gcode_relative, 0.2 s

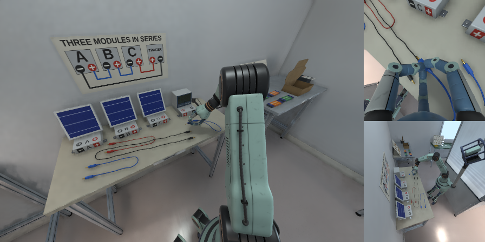R 424 -320 941, 51 39 -77, -8 -87 -49, 2, tips 0 -6 139, 11 1 142, -11 2 142. Base. Camera 38 149 1443, 54 -55 -63, -71 -70 0

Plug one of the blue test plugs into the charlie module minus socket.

G91 G1 X5.7 Y26.8 Z7.5 A-8.8 B-3.5 C8.6 S12.5
